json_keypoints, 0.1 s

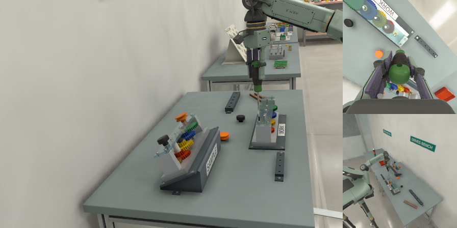R 671 128 277, 0 0 -100, -41 91 0, 33. Base. Camera 915 1337 568, 5 -95 -32, -99 -2 -11
{"arm": {"points": [671.2, 127.4, 396.8, 681.6, 103.7, 276.7, 660.2, 151.8, 276.9]}, "base": [0.0, 0.0, 0.000]}

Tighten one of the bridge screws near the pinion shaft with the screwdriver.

{"arm": {"points": [674.5, 127.0, 396.8, 682.2, 121.1, 276.7, 666.0, 133.4, 276.8]}}
